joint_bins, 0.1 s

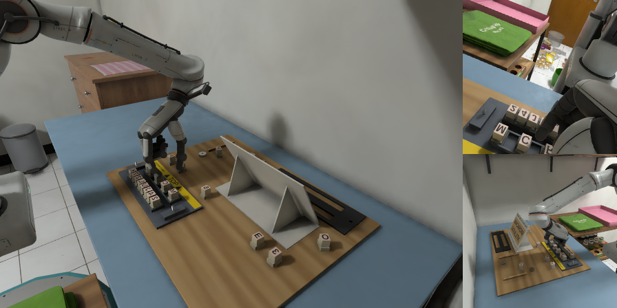R joints 6 35 82 -59 123 141, 541 -151 78, 0 -28 -96, -100 1 0, 25, tips 22 34 176, 22 99 178, 9 62 104, -14 58 93, -31 56 84. Torso joints 424. Base. Camera 295 -806 511, 51 71 -49, 81 -58 0

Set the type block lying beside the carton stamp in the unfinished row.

128 137 111 131 142 111 48 128 128 128 128 128 128 128 128 128 128 128 128 128 128 128 128 128 128 128
